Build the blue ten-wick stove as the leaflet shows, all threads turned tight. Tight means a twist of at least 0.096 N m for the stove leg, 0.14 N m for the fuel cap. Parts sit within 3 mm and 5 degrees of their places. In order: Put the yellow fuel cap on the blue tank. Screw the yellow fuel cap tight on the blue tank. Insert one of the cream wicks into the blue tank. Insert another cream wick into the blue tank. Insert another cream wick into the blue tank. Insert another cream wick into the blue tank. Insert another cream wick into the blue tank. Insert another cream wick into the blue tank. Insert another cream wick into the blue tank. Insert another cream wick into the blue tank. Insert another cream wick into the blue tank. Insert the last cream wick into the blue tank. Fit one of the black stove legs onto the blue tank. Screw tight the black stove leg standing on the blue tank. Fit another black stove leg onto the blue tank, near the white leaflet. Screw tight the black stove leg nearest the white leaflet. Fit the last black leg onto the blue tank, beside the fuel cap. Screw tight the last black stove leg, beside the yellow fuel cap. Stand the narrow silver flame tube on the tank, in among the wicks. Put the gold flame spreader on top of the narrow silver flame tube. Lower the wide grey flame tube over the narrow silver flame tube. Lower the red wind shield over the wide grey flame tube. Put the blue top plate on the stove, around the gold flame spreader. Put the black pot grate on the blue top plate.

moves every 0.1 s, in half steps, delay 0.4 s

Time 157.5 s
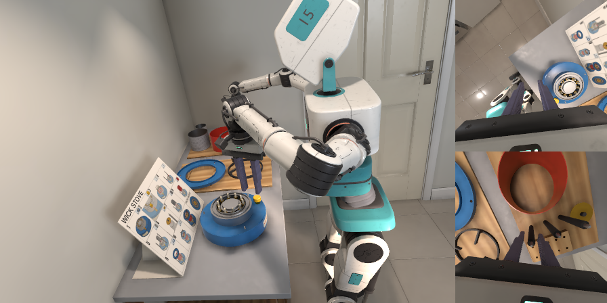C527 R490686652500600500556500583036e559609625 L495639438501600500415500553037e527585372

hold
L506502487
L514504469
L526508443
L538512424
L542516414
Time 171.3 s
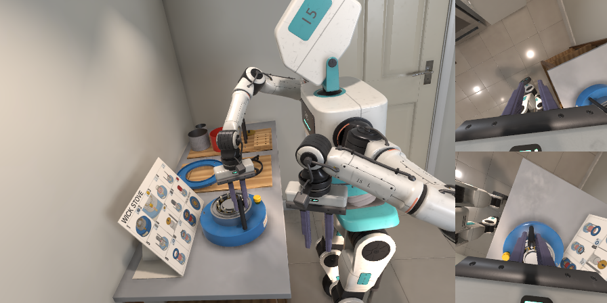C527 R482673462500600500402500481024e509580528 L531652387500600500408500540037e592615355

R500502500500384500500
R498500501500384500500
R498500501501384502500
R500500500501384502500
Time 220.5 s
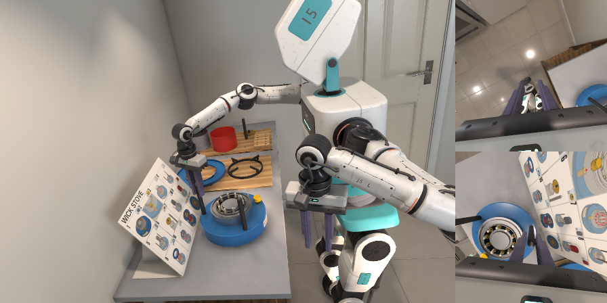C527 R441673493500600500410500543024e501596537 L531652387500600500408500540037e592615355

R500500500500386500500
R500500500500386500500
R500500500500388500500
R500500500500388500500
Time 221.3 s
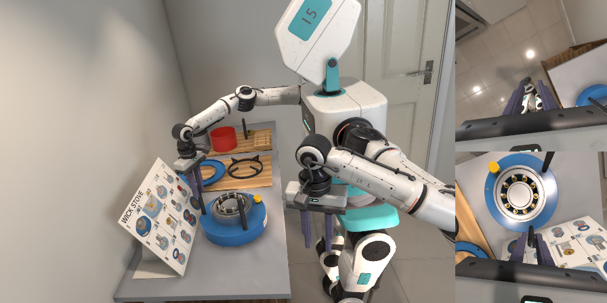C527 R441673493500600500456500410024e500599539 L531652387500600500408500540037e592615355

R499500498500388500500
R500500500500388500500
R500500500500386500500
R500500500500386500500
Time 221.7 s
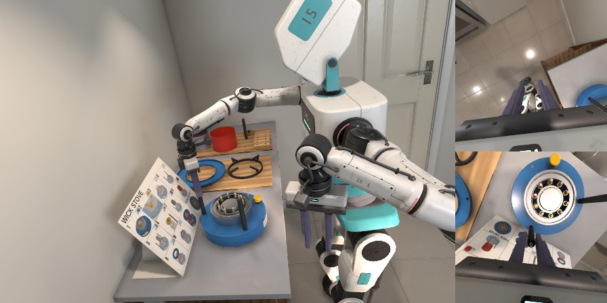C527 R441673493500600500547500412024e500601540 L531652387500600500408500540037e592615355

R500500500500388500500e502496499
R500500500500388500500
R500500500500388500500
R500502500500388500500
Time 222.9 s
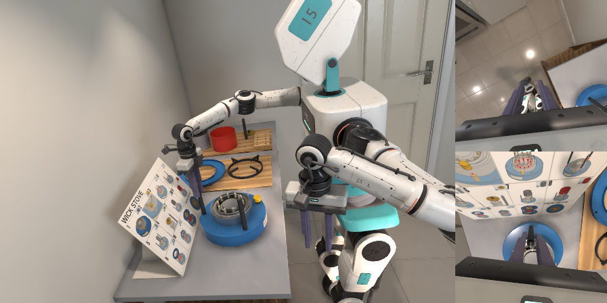C527 R441673493500600500521500598024e500603540 L531652387500600500408500540037e592615355

R500500500500476500500
hold
hold
hold
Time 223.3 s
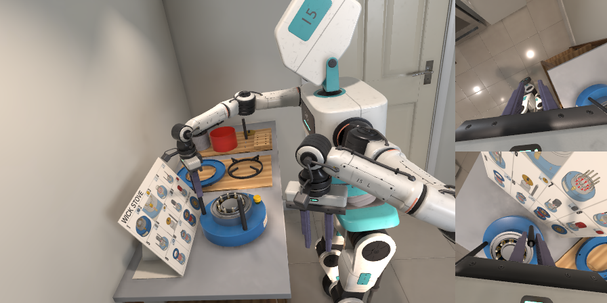C527 R441673493500600500454500589017e500604540 L531652387500600500408500540037e592615355

hold
R500500500500532500500
R500500500500568500500
R500500500500592500500
R500500500500604500500
R500500500500612500500
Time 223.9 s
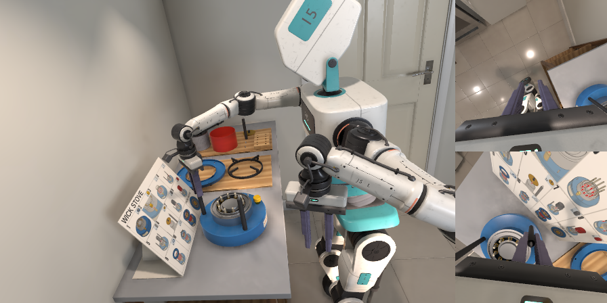C527 R441673493500600500451500587017e500604540 L531652387500600500408500540037e592615355

R502500499500612500500
R502500499500612500500e502488499
R500500500500612500500
R500500500500612500500
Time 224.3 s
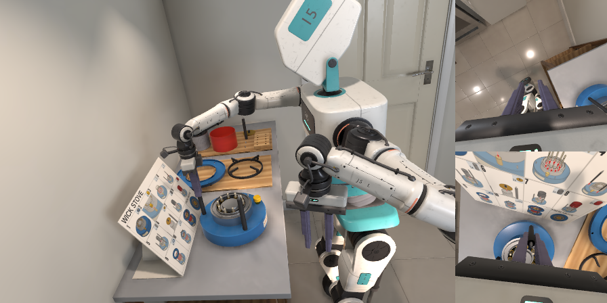C527 R441673493500600500509500600017e500604540 L531652387500600500408500540037e592615355

R500500500500614500500
R500500500500614500500
R500500500500612500500
R500500500500612500500
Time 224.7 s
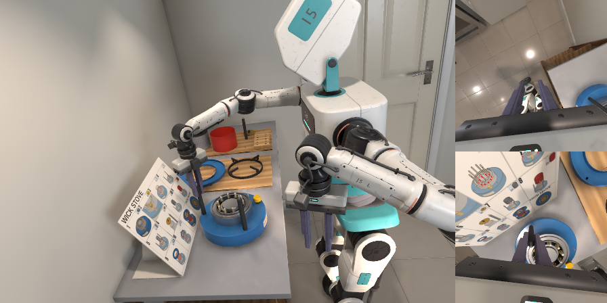C527 R441673493500600500586500550017e500602540 L531652387500600500408500540037e592615355

R500500500500612500500
R500500500500612500500
R500500500500614500500
R500500500500614500500
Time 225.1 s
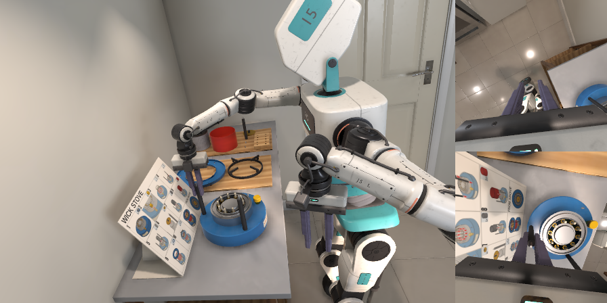C527 R441673493500600500595500469017e500601539 L531652387500600500408500540037e592615355

R500500500500612500500
R500500500500612500500
R500500500500612500500e504488499
R500500500500612500500
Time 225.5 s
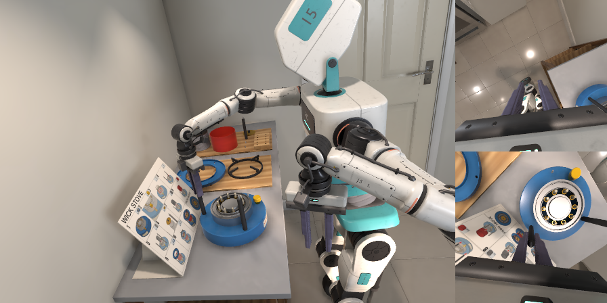C527 R441673493500600500549500413017e500601539 L531652387500600500408500540037e592615355

R500500500500612500500
R500500500500612500500
R500500500500614500500
R500500500500614500500
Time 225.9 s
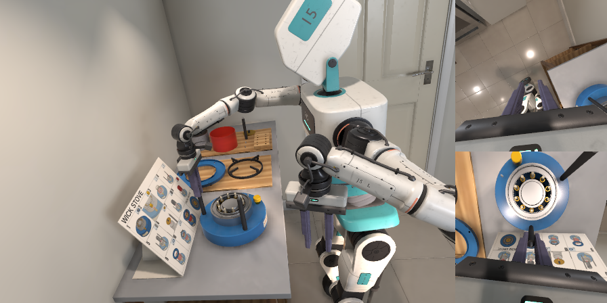C527 R441673493500600500467500406017e500599539 L531652387500600500408500540037e592615355

R500500500500612500500
R500500500500612500500
R500500500500608500510
R500500500500582500507
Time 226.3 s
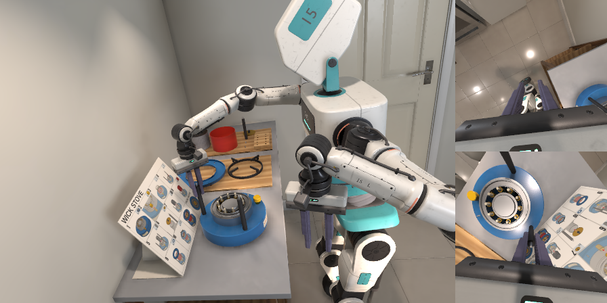C527 R441673493500600500407500463017e501598538 L531652387500600500408500540037e592615355

R500500500500552500500
R500500500500526500500
hold
hold
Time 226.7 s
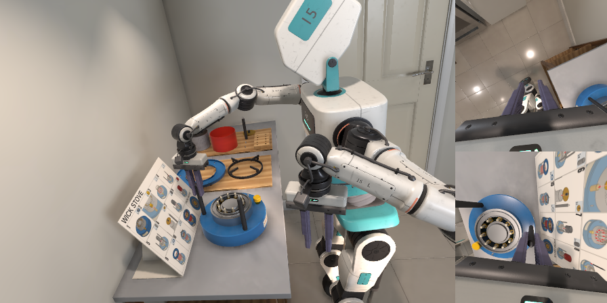C527 R441673493500600500413500550017e501597537 L531652387500600500408500540037e592615355

hold
hold
R500500500500466500500
R500500500500432500500
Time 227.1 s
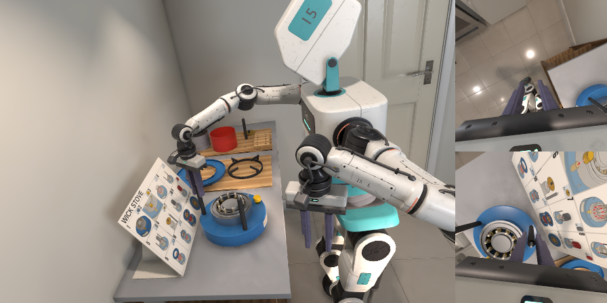C527 R441673493500600500423500564024e501597537 L531652387500600500408500540037e592615355

R500500500500408500500
R500500500500394500500
R500500500500388500500e501502502
R500500500501388502500
R500500500501388502500
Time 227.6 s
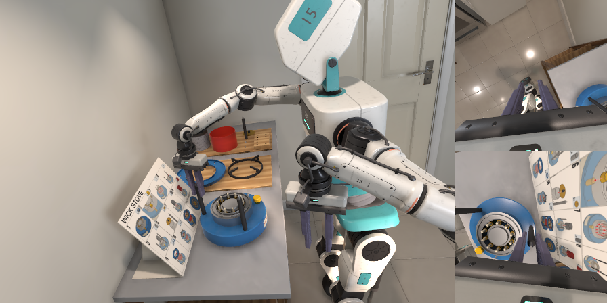C527 R441673493500600500406500535024e501597537 L531652387500600500408500540037e592615355

R500500500500388500500
R500502500500388500500
R500500500500388500500
R500500500500388500500
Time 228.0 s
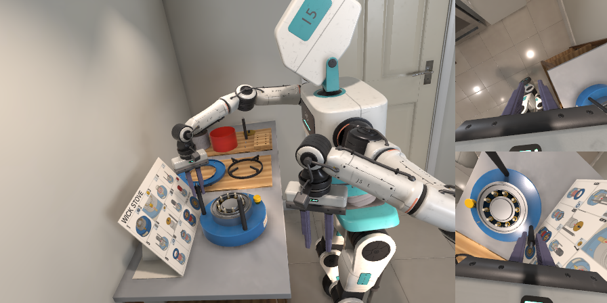C527 R441673493500600500411500454024e501598538 L531652387500600500408500540037e592615355

R500500500500388500500
R500500500500388500500
R500500500500388500500
R500500500500388500500
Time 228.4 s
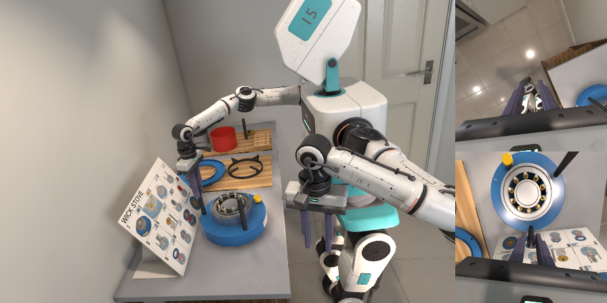C527 R441673493500600500475500403024e500599539 L531652387500600500408500540037e592615355

R500500500501386502500
R500500500500386500500
R500502500500388500500
R500502500500388500500
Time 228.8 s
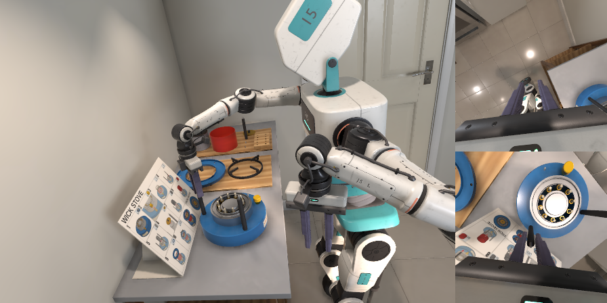C527 R441673493500600500556500417024e500601539 L531652387500600500408500540037e592615355

R500500500500388500500e499500498
R500498500500388500500
R500498500500388500500
R500500500502388499500
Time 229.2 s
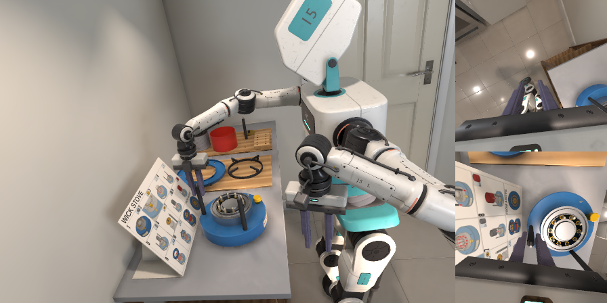C527 R441674493500600500600500498024e500602540 L531652387500600500408500540037e592615355

R500502500502386499500
R502500499500386500500
R500500500500388500500
R498500501500388500500
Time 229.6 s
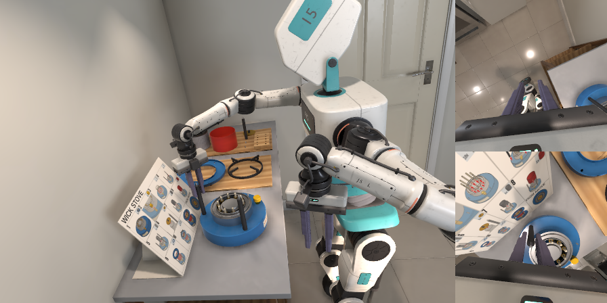C527 R441673493500600500568500573024e500603540 L531652387500600500408500540037e592615355

R499500498500392500484
R500500500500418500500
R501500502500448500500
R500500500500476500500
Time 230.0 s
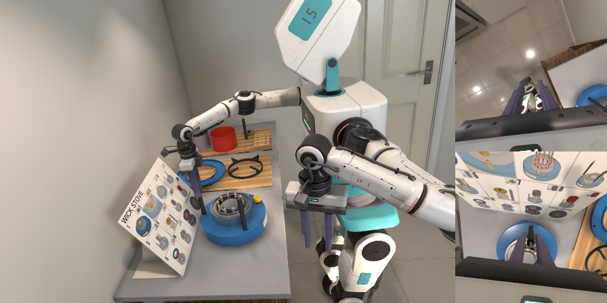C527 R441673493500600500489500599024e500604540 L531652387500600500408500540037e592615355

hold
hold
R500500500500500500500
hold
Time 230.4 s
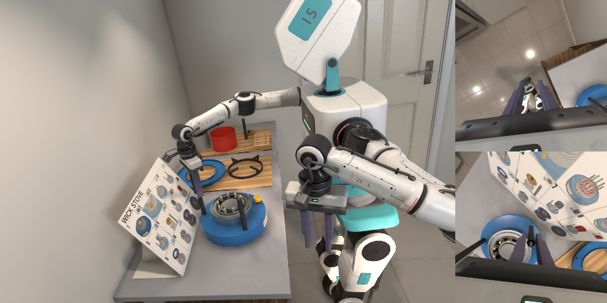C527 R441673493500600500448500586017e499604540 L531652387500600500408500540037e592615355

hold
R500500500500532500500
R500500500500568500500
R500500500500592500500
R500500500500604500500
R500500500500610500500e502492499
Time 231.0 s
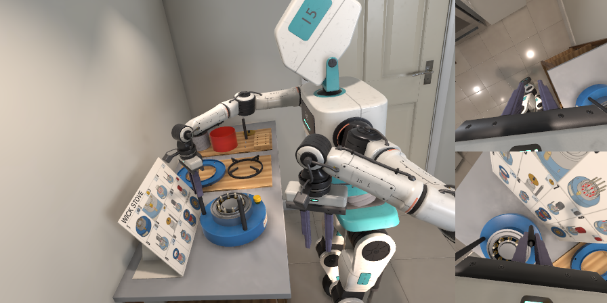C527 R441673493500600500451500587017e499604540 L531652387500600500408500540037e592615355

R500500500500610500500
R500500500500612500500
R500500500500612500500
R500500500500612500500
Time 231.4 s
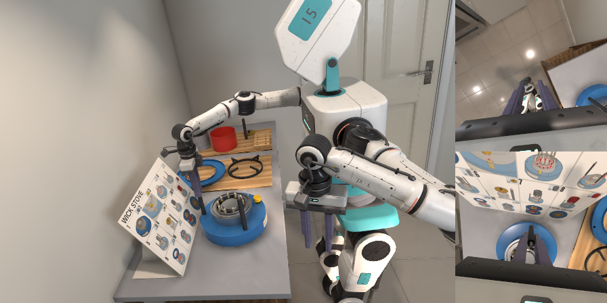C527 R441673493500600500519500598017e499604540 L531652387500600500408500540037e592615355

R500500500500612500500
R500500500500612500500
R500500500500612500500
R501500502500610500500e502488499
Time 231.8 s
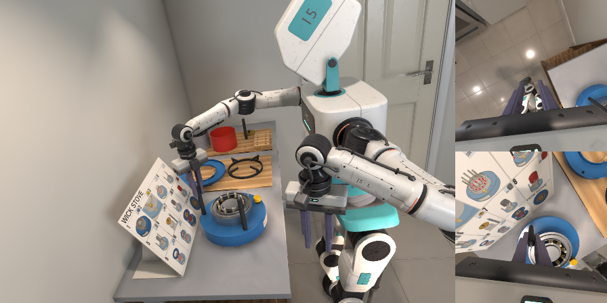C527 R441673493500600500586500551017e500603540 L531652387500600500408500540037e592615355

R501500502500610500500
R500500500500612500500
R500500500500612500500
R502500499500612500500
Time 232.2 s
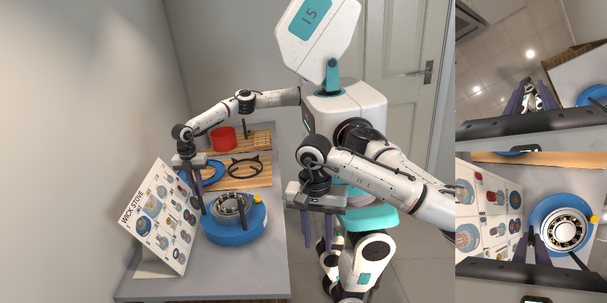C527 R441674493500600500592500461017e500601539 L531652387500600500408500540037e592615355

R502500499500612500500
R502500499500612500500
R502500499500612500500
R502500499500612500500
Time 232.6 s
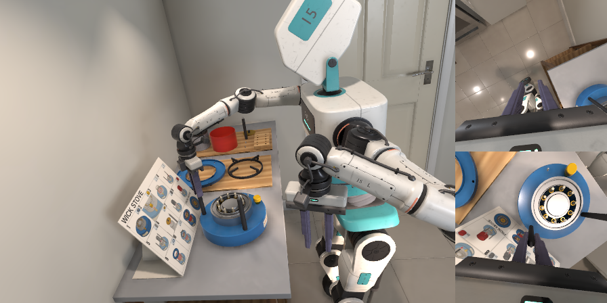C527 R441674493500600500532500405017e500600539 L531652387500600500408500540037e592615355

R502500499500610500500
R502500499500610500500
R502500499500612500500
R502500499500612500500
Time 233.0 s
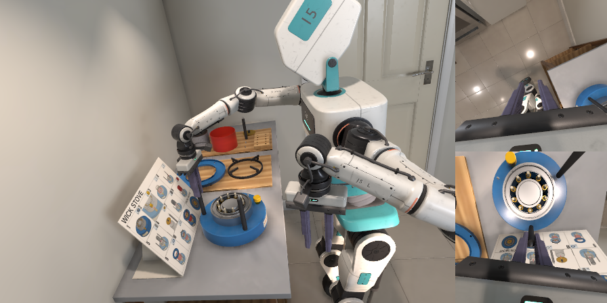C527 R441674493500600500450500413017e500599539 L531652387500600500408500540037e592615355

R502500499500612500500e504486492
R502500499500612500500
R499500498500606500510
R499500498500580500507
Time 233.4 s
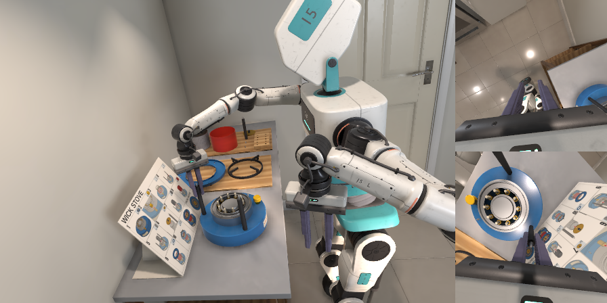C527 R441674493500600500402500479017e501598539 L531652387500600500408500540037e592615355

R500500500500552500500
R500500500500526500500
hold
hold
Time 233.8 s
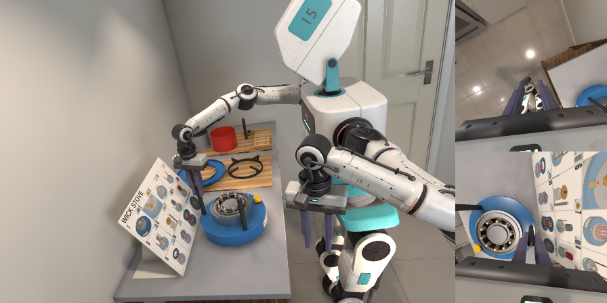C527 R441674493500600500414500550017e501596537 L531652387500600500408500540037e592615355

hold
hold
R500500500500468500500
R500500500500436500500
R500500500500414500500
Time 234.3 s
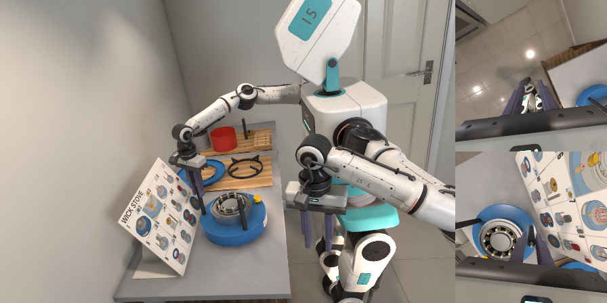C527 R441674493500600500420500560024e501596537 L531652387500600500408500540037e592615355

R500500500500402500500
R500500500500396500500
R500500500500394500500
R500500500500394500500
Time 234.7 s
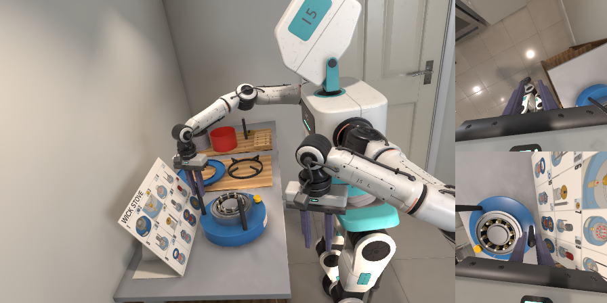C527 R441674493500600500403500523024e501597537 L531652387500600500408500540037e592615355

R500500500500394500500
R500500500501394502500
R500500500501394502500
R500500500500394500500
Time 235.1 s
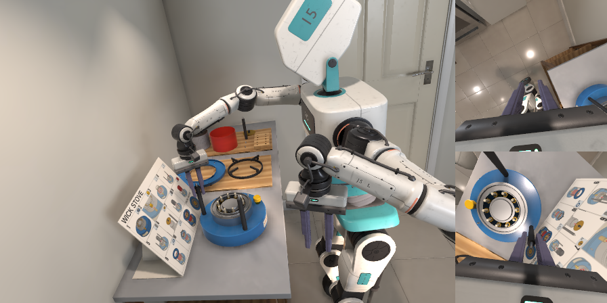C527 R441674493500600500410500456024e501598538 L531652387500600500408500540037e592615355

R500502500500396500500
R500502500500396500500
R500500500500394500500
R500498500500394500500
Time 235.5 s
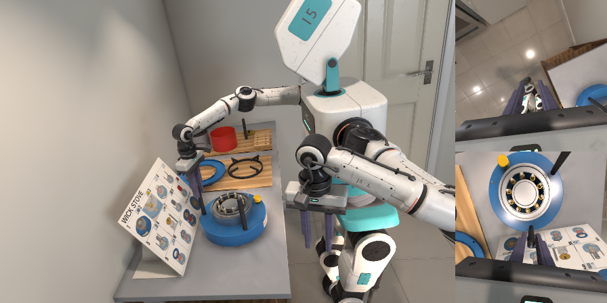C527 R441673493500600500469500405024e500599539 L531652387500600500408500540037e592615355

R500500500500394500500
R500502500500394500500
R500502500502400499484
R499500498500424500500
